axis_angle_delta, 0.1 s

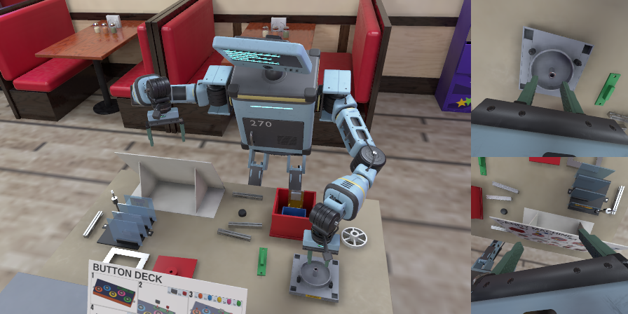R 375 -372 346, 16 7 -98, 41 -91 1, 110. L 634 230 91, -1 0 -100, -1 -100 0, 45. Base. Camera 1418 174 1074, -78 -21 -58, -23 97 -5

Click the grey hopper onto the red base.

right position: 0.0 0.0 0.0
left position: 0.5 -0.2 -0.3; rotation: 0.09 -1.00 0.03 0.4
base: 0.0 0.0 0.0
